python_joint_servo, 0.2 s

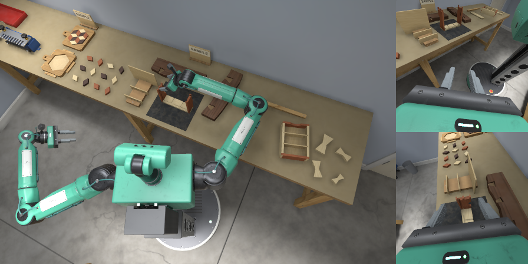R joints 87 35 -80 104 -96 49 7, 630 20 1045, 34 69 -65, 90 -44 0, 80. L joints 115 118 -105 108 -41 90 -79, 327 523 1017, 24 -82 -53, -96 -26 -2, 36. Torso joints 580. Base. Camera -155 -253 2204, 38 7 -92, 1 -100 -7
right.servo_j([1.518, 0.603, -1.395, 1.818, -1.675, 0.856, 0.121])
right.gripper.move(0.080)
left.servo_j([2.010, 2.056, -1.831, 1.883, -0.719, 1.567, -1.379])
left.gripper.move(0.036)
torso.move(0.580)
base.move(0.000, 0.000, 0.000)

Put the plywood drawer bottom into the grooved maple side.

right.servo_j([1.577, 0.675, -1.373, 1.879, -1.590, 0.954, 0.110])
left.servo_j([2.033, 1.931, -1.842, 1.949, -0.792, 1.449, -1.306])
